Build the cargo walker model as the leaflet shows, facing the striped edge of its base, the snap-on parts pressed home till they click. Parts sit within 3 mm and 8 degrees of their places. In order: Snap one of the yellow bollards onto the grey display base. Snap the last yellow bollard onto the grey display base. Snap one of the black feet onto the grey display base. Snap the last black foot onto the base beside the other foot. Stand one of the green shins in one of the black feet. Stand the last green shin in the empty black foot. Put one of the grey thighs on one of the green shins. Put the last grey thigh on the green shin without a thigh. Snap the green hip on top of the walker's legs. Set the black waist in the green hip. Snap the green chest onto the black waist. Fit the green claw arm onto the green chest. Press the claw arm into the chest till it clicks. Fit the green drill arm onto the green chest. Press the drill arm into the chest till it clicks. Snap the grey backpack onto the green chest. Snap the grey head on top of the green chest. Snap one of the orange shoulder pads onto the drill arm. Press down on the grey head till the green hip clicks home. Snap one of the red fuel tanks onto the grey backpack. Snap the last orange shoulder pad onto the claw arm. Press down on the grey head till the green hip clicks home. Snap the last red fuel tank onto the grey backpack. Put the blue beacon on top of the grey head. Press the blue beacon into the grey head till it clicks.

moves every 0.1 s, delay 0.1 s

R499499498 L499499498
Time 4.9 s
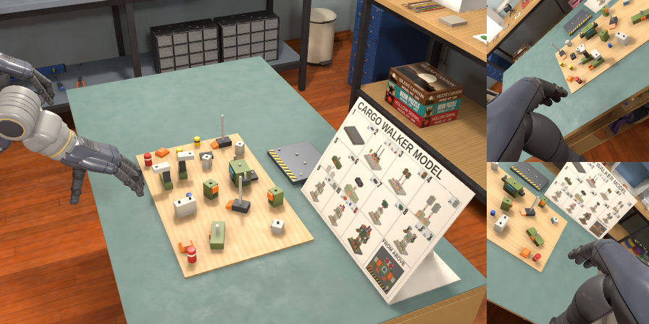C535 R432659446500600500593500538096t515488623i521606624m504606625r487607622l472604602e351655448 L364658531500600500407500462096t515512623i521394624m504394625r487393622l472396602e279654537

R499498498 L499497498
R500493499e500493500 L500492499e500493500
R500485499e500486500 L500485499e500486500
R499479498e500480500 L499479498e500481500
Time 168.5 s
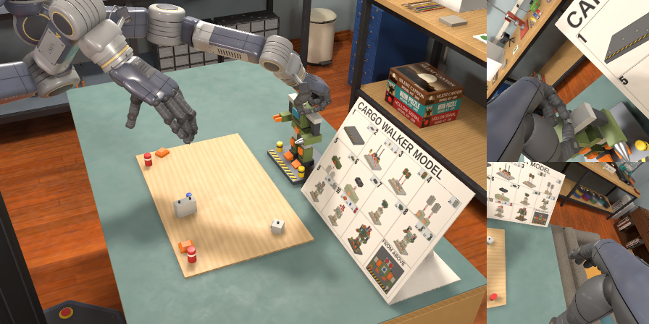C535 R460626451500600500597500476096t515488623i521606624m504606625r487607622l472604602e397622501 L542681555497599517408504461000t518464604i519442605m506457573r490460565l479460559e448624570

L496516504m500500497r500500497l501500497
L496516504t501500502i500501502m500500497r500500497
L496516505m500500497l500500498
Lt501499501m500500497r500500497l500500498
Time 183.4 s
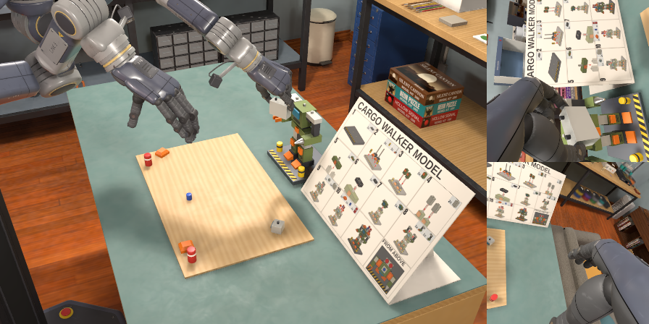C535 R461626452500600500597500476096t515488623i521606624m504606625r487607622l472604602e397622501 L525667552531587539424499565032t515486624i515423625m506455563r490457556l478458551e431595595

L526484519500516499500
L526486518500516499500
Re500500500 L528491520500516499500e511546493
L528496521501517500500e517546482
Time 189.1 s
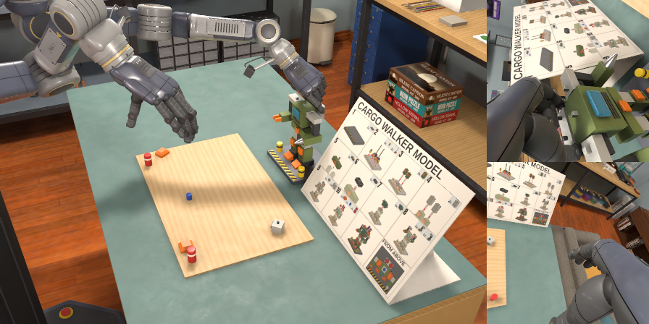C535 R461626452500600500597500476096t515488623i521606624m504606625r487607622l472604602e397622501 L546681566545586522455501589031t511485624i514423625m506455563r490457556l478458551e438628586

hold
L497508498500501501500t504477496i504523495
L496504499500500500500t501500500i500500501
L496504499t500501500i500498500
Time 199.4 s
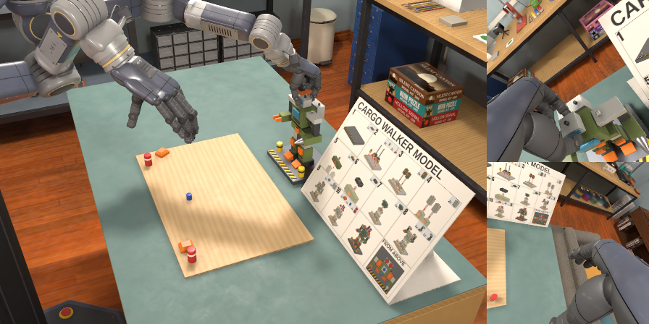C535 R461626452500600500597500476096t515488623i521606624m504606625r487607622l472604602e397622501 L539674564501600501409501458013t516473624i515436625m506455563r490457557l479459552e442613584

L499506500500500500500
hold
hold
L499506500
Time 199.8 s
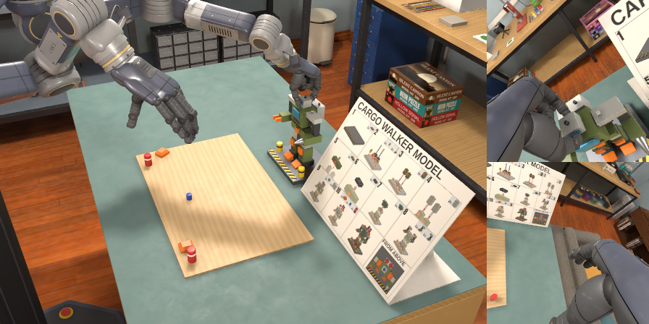C535 R461626452500600500597500476096t515488623i521606624m504606625r487607622l472604602e397622501 L539675564501600501409502458012t516473624i515436625m507455563r490457556l478459551e442613584

L499508500500502501500
L499510500500505501500
L498511500
L499511500
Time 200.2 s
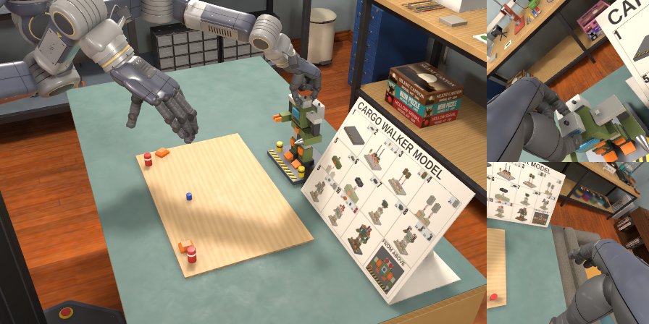C535 R461626452500600500597500476096t515488623i521606624m504606625r487607622l472604602e397622501 L539676564501600501407501462012t516473624i515436625m507455562r490457556l478459551e442614585

L499510499
L499512499
hold
L499513499
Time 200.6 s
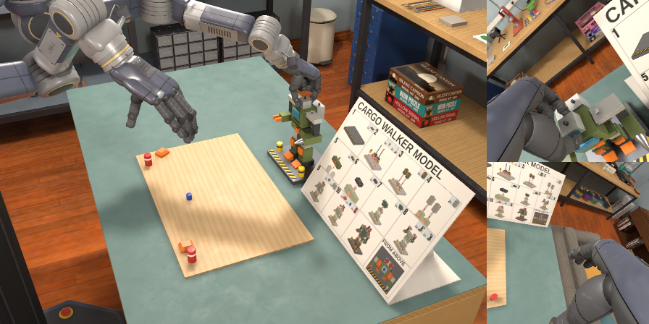C535 R460626452500600500597500476096t515488623i521606624m504606625r487607622l472604602e397622501 L539676564501600501407502462012t516473624i515436624m507455562r490457556l478459551e442615584

hold
L498512499
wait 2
L497507499500500500500t501480494i503518494
L496503499t501500500i500501500
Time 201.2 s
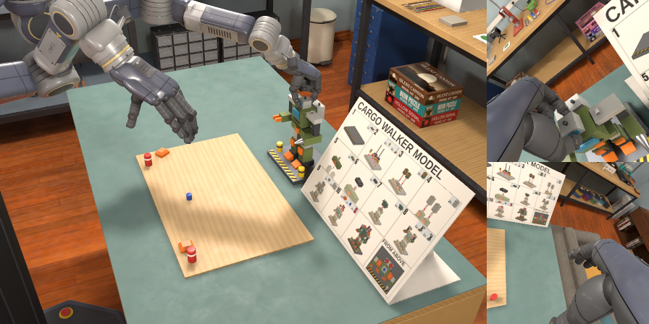C535 R461626452500600500597500476096t515488623i521606624m504606625r487607622l472604602e397622501 L539676564501600502408502462012t516473624i515437624m507455562r490457556l478459551e442614585

L497502499t500502500i500499500
L497501499t500503500i500498500
L496496499500500500500t500503500i500496500
L497489499t500507500i500492501m500501503r500501502l500501501
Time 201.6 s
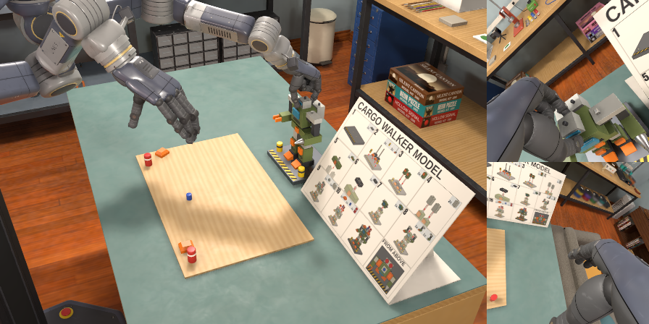C535 R461626452500600500597500476096t515488623i521606624m504606625r487607622l472604602e397622501 L538676564502600502407502462017t516477624i515434624m507455562r490457556l478459551e441614586

L498474499t500505500i500491501m500502507r500502504l501502505
L498462499t500503500i500494501m500501508r500501503l500501504e501482501
Re500501500 L498464499t499500500i500498500m500501507r500501506l500501503e501481499
L498474499m500500505l500500502
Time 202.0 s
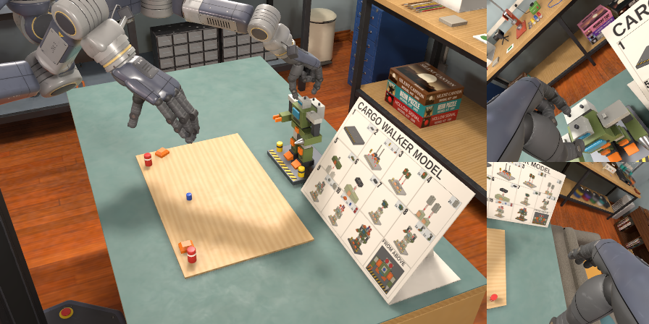C535 R461626452500600500597500476096t515488623i521606624m504606625r487607622l472604602e397622501 L538664564502600502408502462026t516482624i515425625m507457570r490459560l478460555e440607587

L498486499r500501505
Lt500499500r500500502l501500502
Lr500500502
Lr500500501l500500502
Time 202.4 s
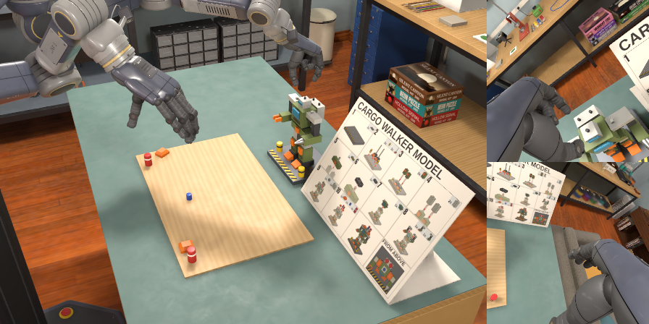C535 R461626452500600500597500476096t515488623i521606624m504606625r487607622l472604602e397622501 L538659564502600502408502462025t515481624i515426625m507457573r490460565l479461557e440606587

Lm500500501l500500502
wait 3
Lt500501501i500498501
Lt500507502i500491502
Lt500518501i500480501
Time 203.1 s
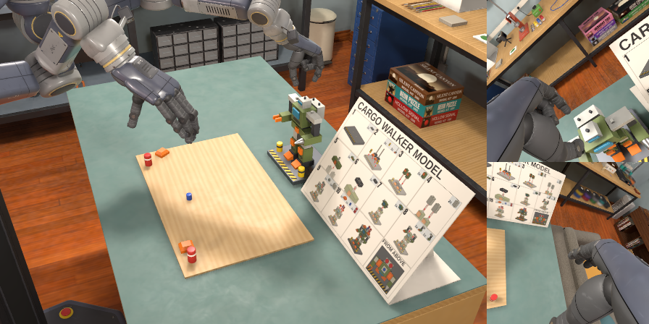C535 R461626452500600500597500476096t515488623i521606624m504606625r487607622l472604602e397622501 L538659564502600502408502462026t515481625i515424626m507457574r490460566l479461559e440606587

Lt500526499i500475498
Lt500524497i500479497
Li500488497
hold
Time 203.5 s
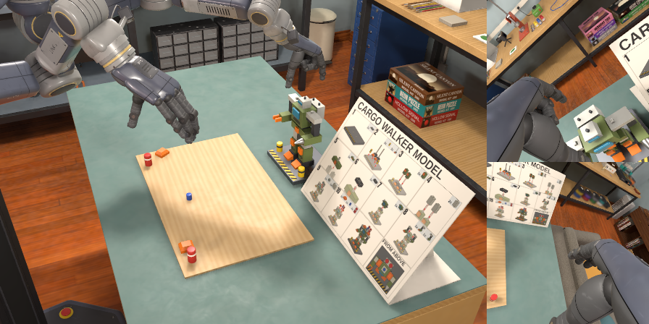C535 R461626452500600500597500476096t515488623i521606624m504606625r487607622l472604602e397622501 L538659564502600502408502462066t515508624i515397624m507457574r490460566l479461559e440606587

hold
hold
L498499497t500490501i500511502
L495500492t500485501i500518497
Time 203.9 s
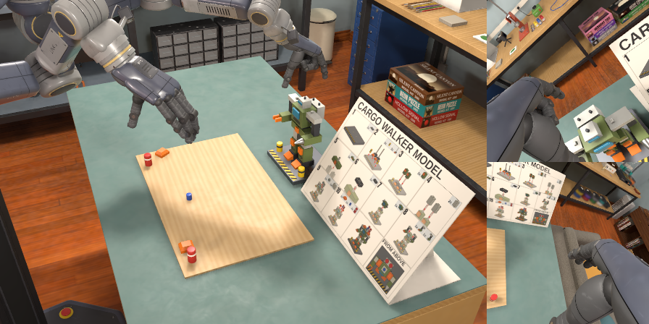C535 R461626452500600500597500476096t515488623i521606624m504606625r487607622l472604602e397622501 L538659563502600502408502462068t515510623i515397624m507457574r490460566l479461559e440606587

L486507483501500501500t500484497i500517495
L477514474502500501500t500488492i500513487
L470520466503501501500t501487484i500505493e501501499
L467523462503501501500i500504492
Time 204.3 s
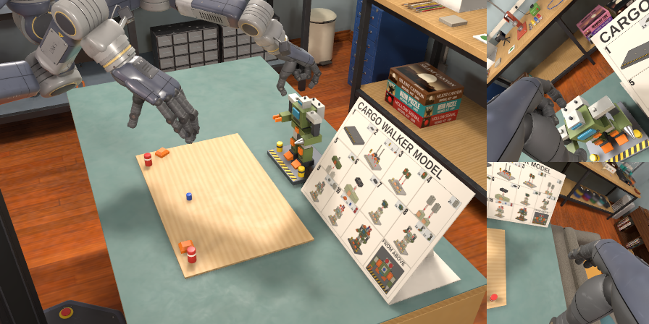C535 R461626452500600500597500476096t515488623i521606624m504606625r487607622l472604602e397622501 L529665553500600504407502463037t516490616i515418614m507457574r490460566l479461559e440606587

L466524460503500502500i501503494
L465525460503500502500t499499501i500504498m500500499e508508489
L465525460503501502500t500500499i501501497m500499500e510507486
L465525460503501502500i500500499e511510482
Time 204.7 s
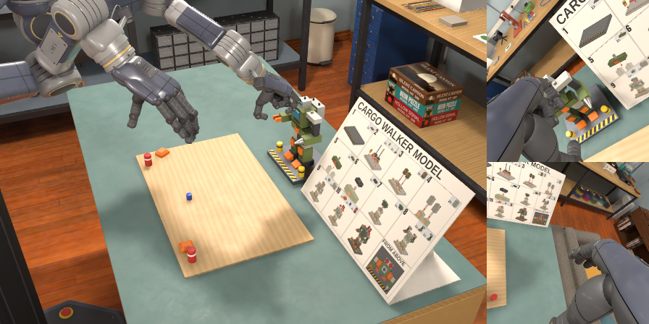C535 R461626452500600500597500476096t515488623i521606624m504606625r487607622l472604602e397622501 L514677536498600509407502463031t516485610i516422610m507457574r490460566l479461559e443609583

L465524460503501502500e512514479
L465524461503501502500e513513475
L466525461503500502500e513514472
L466524461503500501500e512517469
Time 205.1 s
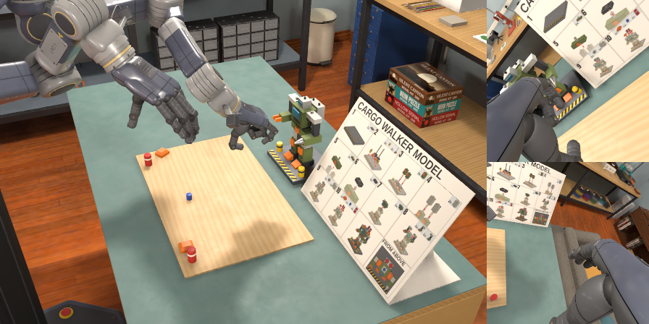C535 R461626452500600500597500476096t515488623i521606624m504606625r487607622l472604602e397622501 L499688518496599513407501464031t516485607i516421608m507456574r490460566l479461559e448615572

L465525460503501501500e511518465
L466525460503501502500e509519463
L466525461503500502500e506522461
L465524461503500501500e503522459
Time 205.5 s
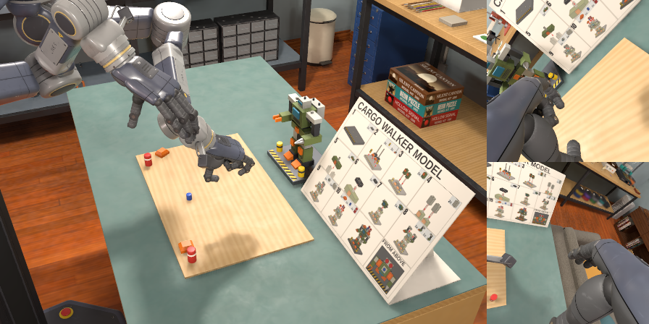C535 R461626452500600500597500476096t515488623i521606624m504606625r487607622l472604602e397622501 L484700501494598518406501465031t516485607i516421608m507456574r490460566l479461559e452624556

L465524461503501501500e501518455
L466524461503501502500
L468523463503501502500
L470522466
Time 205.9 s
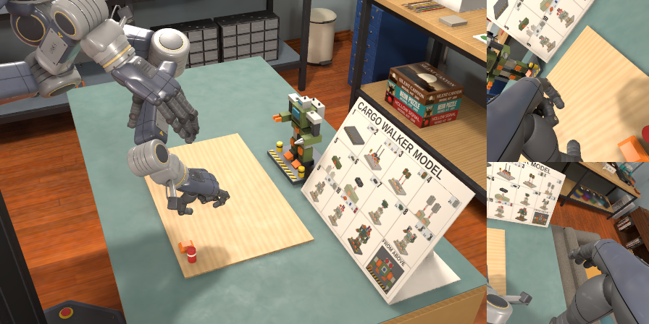C535 R461626452500600500597500476096t515488623i521606624m504606625r487607622l472604602e397622501 L469711484492597523406500466031t516485607i516421608m507456574r490460566l479461559e451633536

L478521475501500500500
L486520485501500500500e492510478
L493515493
L498510498
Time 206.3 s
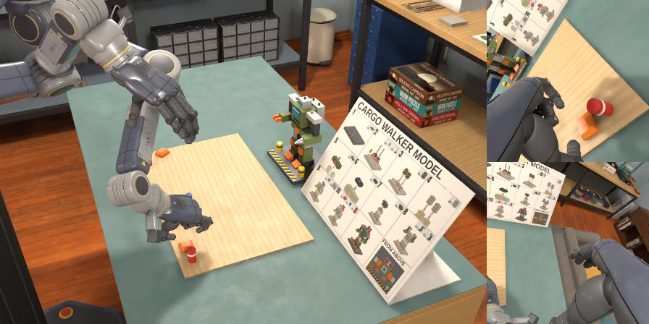C535 R461626452500600500597500476096t515488623i521606624m504606625r487607622l472604602e397622501 L462719477492597524406500466031t516485607i516421608m506456574r490460566l479461559e447638526

L499505500
hold
hold
hold
L499502500t500498500i500502500
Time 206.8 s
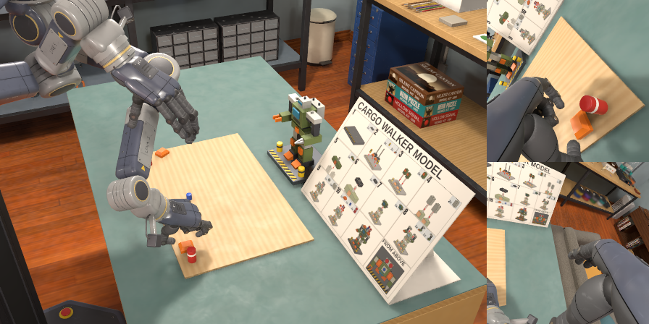C535 R461626452500600500597500476096t515488623i521606624m504606625r487607622l472604602e397622501 L462721477492597524406500466031t516485607i516421608m507456574r490460566l479461559e447639526

L499506500t500496500i501505499m500500498r500500498l500500499
L499512500t500499500i500502500m500501500r499500500l501500500
L499516500t500495499i500504498m500501498r500500499l500500499
L499513500500501500500t500502499i500498499m500500501r500500501l500500501
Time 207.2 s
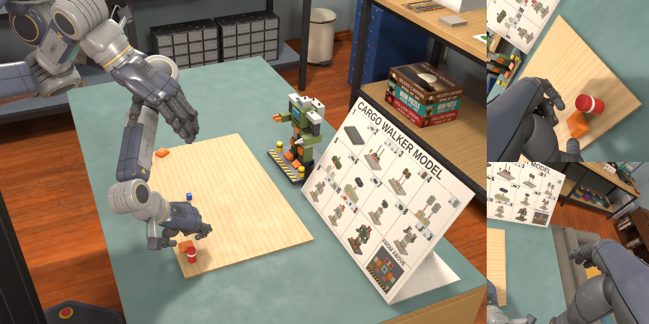C535 R461626452500600500597500476096t515488623i521606624m504606625r487607622l472604602e397622501 L462725477491597524406500466027t516482607i516425608m507456574r490460565l479461559e445642525

L499508500
L499503500500500500500t500503500
Li500498501
hold
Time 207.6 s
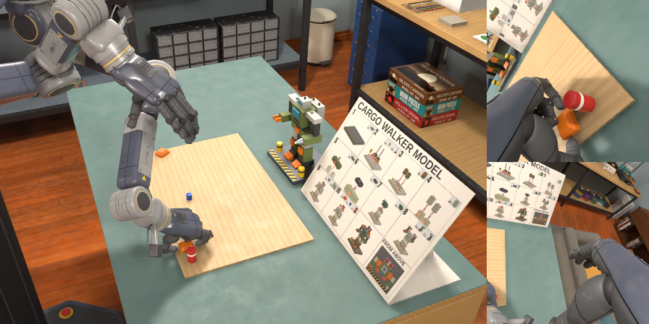C535 R461626452500600500597500476096t515488623i521606624m504606625r487607622l472604602e397622501 L463728477491597524406500467028t516483607i516423607m507456574r490460566l478461559e445643525

Lt500501500
Lt501497500i500503501
Lt501495500i500504501
Li500504501
L498501500t500496500i500505501
Li500505501
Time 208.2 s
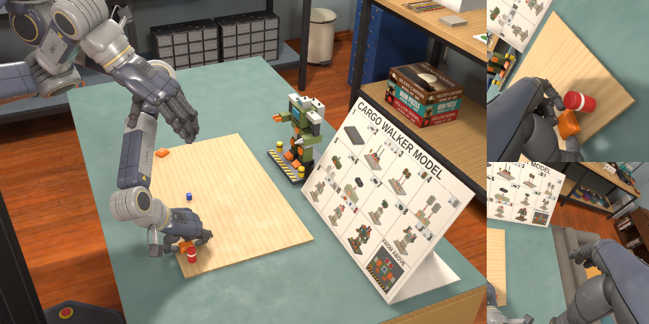C535 R461626452500600500597500476096t515488623i521606624m504606625r487607622l472604602e397622501 L463728477492597524406500467023t517479607i516426607m507456574r490460566l478461559e445643525

hold
Li500505500
Lt501497499i501505500
Lt500500499i500501499
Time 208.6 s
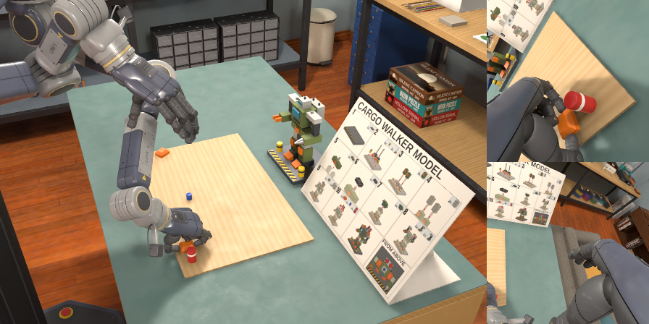C535 R461626452500600500597500476096t515488623i521606624m504606625r487607622l472604602e397622501 L463728477492597524406501467019t516477607i517431608m507456574r490460566l478461559e445643525

Lt500496498i500504498m500500498r500500498l501500499
Lt500493498i501507498m500500497r500500497l501500497
Lt500492498i501508498m500500497
Lt501491498i502509498m500500497r500500497l501500497
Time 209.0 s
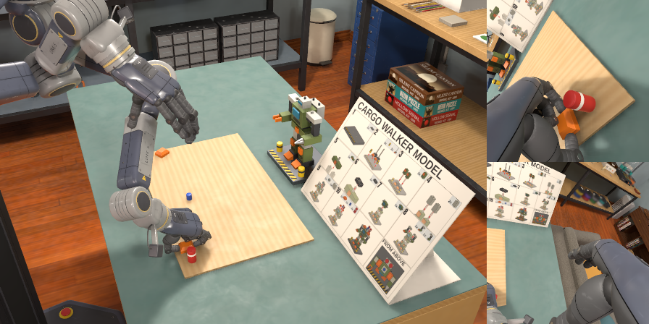C535 R461626452500600500597500476096t515488623i521606624m504606625r487607622l472604602e397622501 L463728477492597524406500467018t517476606i517431607m507456572r490460564l479461558e445643525

Lm500500497r500500497l501500498
Lm500500497l500500498
Li501510497m500500497r500500497l500500498
L499500499
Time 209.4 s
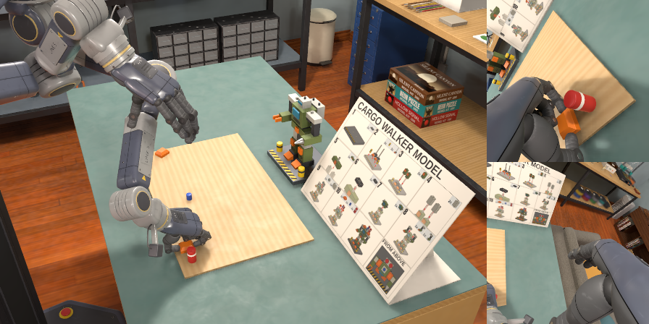C535 R461626452500600500597500476096t515488623i521606624m504606625r487607622l472604602e397622501 L463728477492597524406500467017t517476606i518431607m507456568r490460561l479461555e445643525

L499495500m500500497r500499497l500499498
L500489501
L506484506t500494498i501507498m500500497r500499498l500499498e507489508
L513481514t500496499i501504499r500499498e510486515
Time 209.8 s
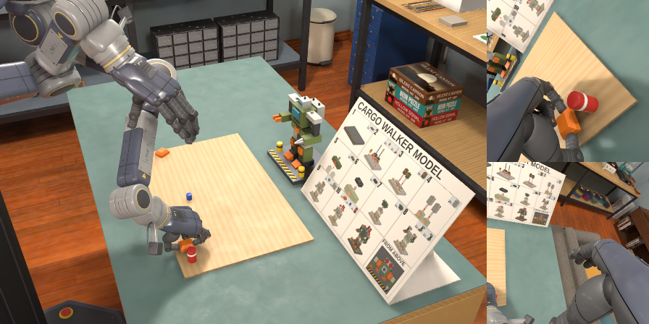C535 R461626452500600500597500476096t515488623i521606624m504606625r487607622l472604602e397622501 L463725477491597524406500467017t517476607i517432608m507456565r490459558l479460553e446640527

L523478524500499500500m500499498l500499499e511485525
L531476532t500496498r499498499e511482533
L535474536500499500500m500499500e510480536
L536474537e507480536
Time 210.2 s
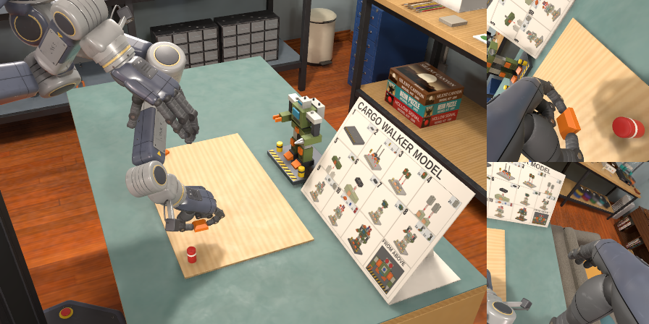C535 R461626452500600500597500476096t515488623i521606624m504606625r487607622l472604602e397622501 L475715489491597524406500466018t517476607i518431608m507455563r490458556l478459551e451632541

L537474537500499500500e504480535
L537473536e502479532
L537473536501499500500e500480529
L537473537e498482527
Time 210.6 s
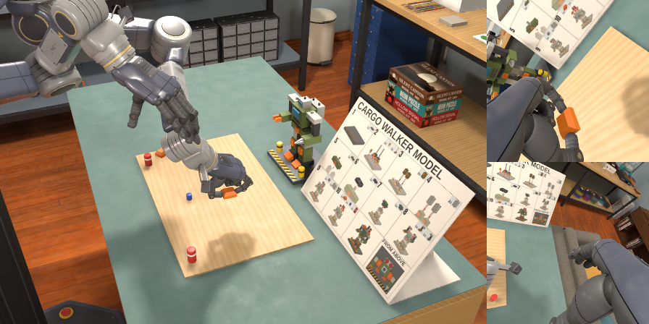C535 R461626452500600500597500476096t515488623i521606624m504606625r487607622l472604602e397622501 L492703505491597524406500465018t517476606i518431608m507455563r490457556l478459551e452623556

L537473537500499499500e497484524
L537473536e497484520
L537473537500499500500e496484518
L536473537500498500500e497486513
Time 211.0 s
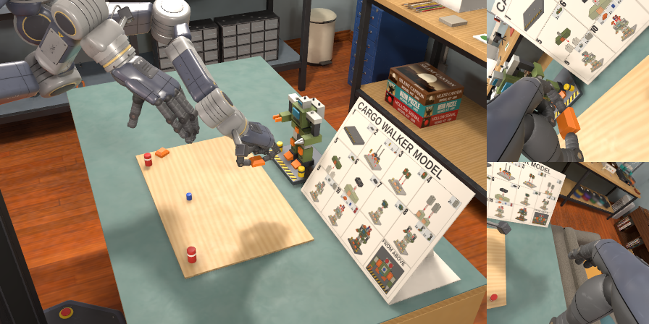C535 R461626452500600500597500476096t515488623i521606624m504606625r487607622l472604602e397622501 L509692522491597524407500463018t517476606i518431608m507455563r490457556l478459551e451615566

L536473536e497487510
L537473536
L537472537500499499500
L536473536i500505498
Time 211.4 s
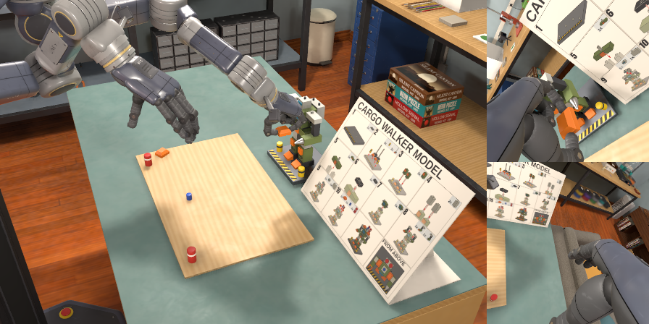C535 R461626452500600500597500476096t515488623i521606624m504606625r487607622l472604602e397622501 L526680539490597524408499462018t517476606i518431608m507455563r490457556l478459551e450611569

L533477533t500497499
L528483528501499499500t500496499i500506498
L519497519t500495498i501507497
L509511509t500494498i501508497m500500499
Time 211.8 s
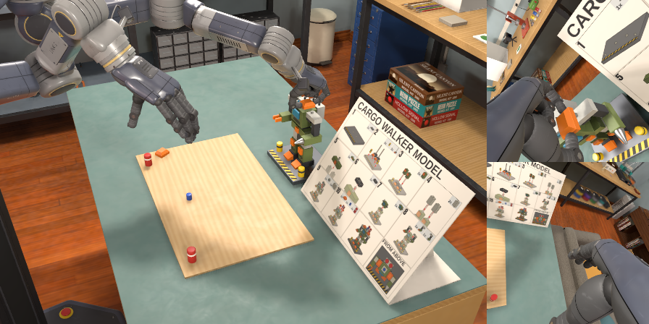C535 R461626452500600500597500476096t515488623i521606624m504606625r487607622l472604602e397622501 L541671554490597524408500460018t517476607i517431608m507455563r490457556l478459551e451611566

L502514502t500493498e502507493
L499509500t500496499i501506498e503503494
L498504499t500497499i501505498
Lm500500501
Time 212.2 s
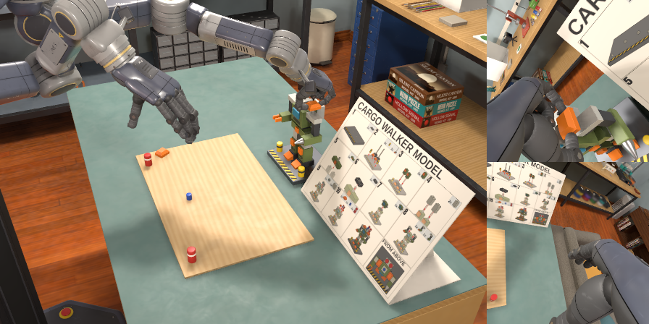C535 R461626452500600500597500476096t515488623i521606624m504606625r487607622l472604602e397622501 L543677555490597524408500460018t517476607i517431608m507455563r490457556l478459551e452613564

hold
hold
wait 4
L498500499499500500500
L497502499
